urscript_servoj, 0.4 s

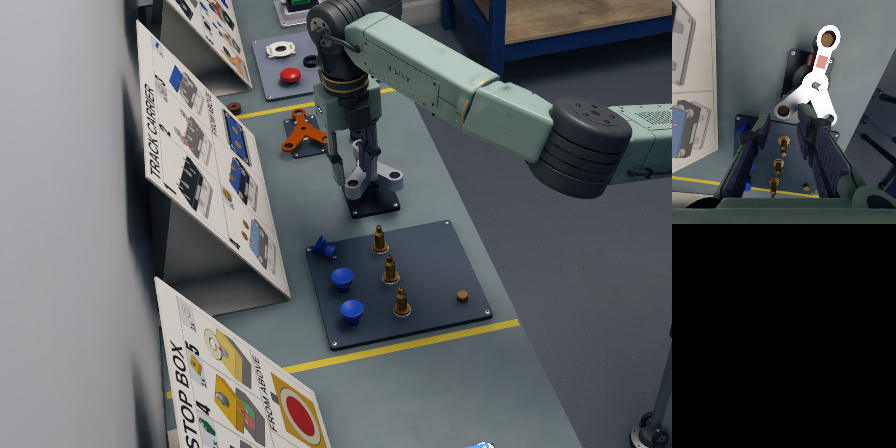R joints -32 112 83 87 68 97 22, 743 -141 97, 0 0 -100, -98 -17 0, 34. Torso joints 585. Camera 929 916 923, -11 -75 -66, -97 21 -8
servoj([-0.5513, 1.9562, 1.4564, 1.5183, 1.1881, 1.6932, 0.3835])
rq_move(182)
set_torso([0.585])

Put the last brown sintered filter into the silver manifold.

servoj([-0.7711, 1.9564, 1.3812, 1.6878, 1.1610, 1.6992, 0.4163])
